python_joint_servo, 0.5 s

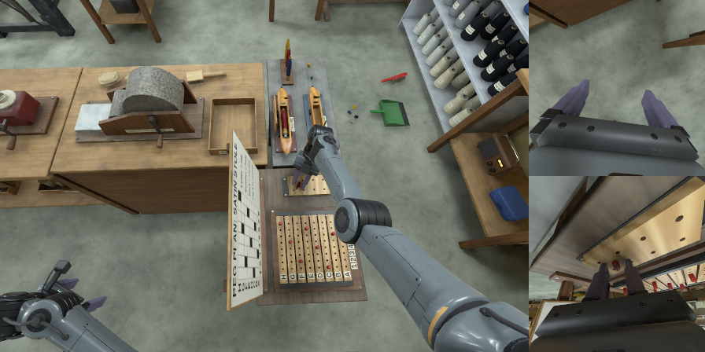R joints 38 -3 20 31 6 -96 -158, 500 -210 27, -42 34 -84, -63 -78 0, 29. L joints -5 -5 46 110 30 -103 66, 267 504 124, 10 -5 -99, -63 -78 -3, 94. Torso joints 592. Base. Head -12 68. Camera 216 -12 888, 37 -8 -93, -21 -98 0
right.servo_j([0.661, -0.056, 0.349, 0.536, 0.106, -1.673, -2.754])
right.gripper.move(0.029)
left.servo_j([-0.090, -0.095, 0.800, 1.928, 0.516, -1.790, 1.154])
left.gripper.move(0.094)
torso.move(0.592)
base.move(0.000, 0.000, 0.000)
head.move(-0.208, 1.187)

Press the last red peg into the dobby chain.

right.servo_j([0.660, -0.056, 0.348, 0.537, 0.106, -1.674, -2.754])
right.gripper.move(0.000)
